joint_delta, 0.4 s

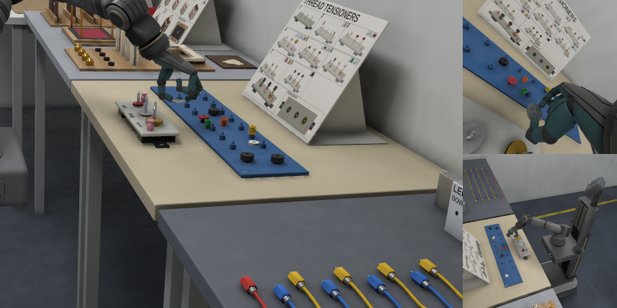R joints 109 -52 75 121 81 54 -53, 480 -62 72, 4 -1 -100, 98 -21 4, 15, tips 14 20 91, 14 56 92, 6 37 54. Torso joints 439. Base. Camera 35 -1536 470, 34 89 -31, 94 -33 8

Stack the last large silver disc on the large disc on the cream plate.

R323426395598466529576485t500503499i501496498m500500500 T499 B500500500
